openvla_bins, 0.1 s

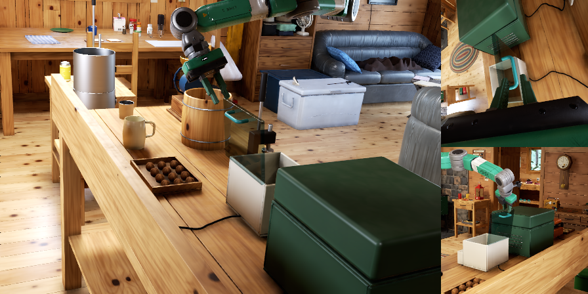R 0 -133 1465, 45 89 -7, -87 41 -27, 23. Base. Camera 751, 8 -94 -34

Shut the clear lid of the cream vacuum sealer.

130 130 128 128 128 128 53 128 128 128
